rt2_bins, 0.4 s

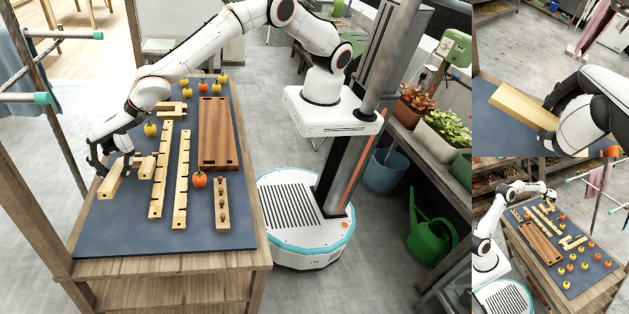R 825 346 899, 1 21 -98, 100 -6 0, 30, tips 21 38 177, 34 89 178, 9 90 178, -14 58 81, -31 59 73. Base. Camera 585 988 1484, -14 -75 -64, -99 14 6

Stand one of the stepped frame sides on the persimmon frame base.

0 105 120 150 166 126 127 226 128 128 128 128 128 128 128 128 128 128 129 128 128 129 128 128 128 128
